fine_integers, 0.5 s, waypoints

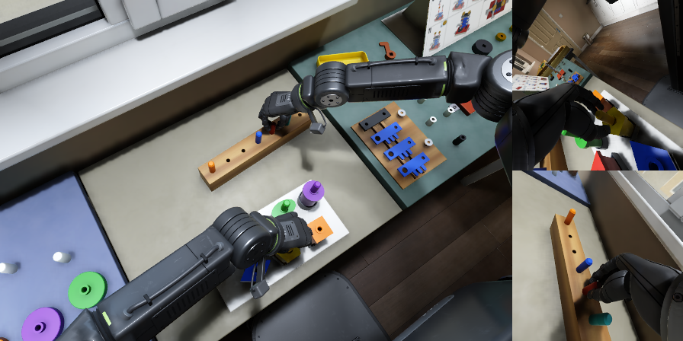R 592 -107 850, 0 0 -100, 70 71 0, 8, tips 12 30 106, 21 50 106, 5 50 105, -8 35 50, -18 35 45. L 330 37 894, -1 -1 -100, 26 97 -1, 26, tips 12 -20 105, 20 -59 105, 5 -59 106, -8 -34 55, -17 -32 49. Base. Camera 300 172 1535, 29 -24 -93, -54 -84 5
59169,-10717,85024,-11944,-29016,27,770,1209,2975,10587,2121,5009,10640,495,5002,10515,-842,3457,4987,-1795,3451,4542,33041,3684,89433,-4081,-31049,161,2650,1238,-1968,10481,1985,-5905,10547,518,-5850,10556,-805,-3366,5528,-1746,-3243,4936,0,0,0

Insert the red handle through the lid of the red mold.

59208,-10735,88339,-11943,-29016,26,0,1464,3987,10331,1935,4262,10384,486,4639,10356,-848,3466,4954,-1717,3384,4613,35725,4974,95636,-2843,-31182,163,2636,1255,-1909,10483,1984,-5940,10545,515,-5858,10553,-807,-3365,5531,-1720,-3248,4948,0,3,0
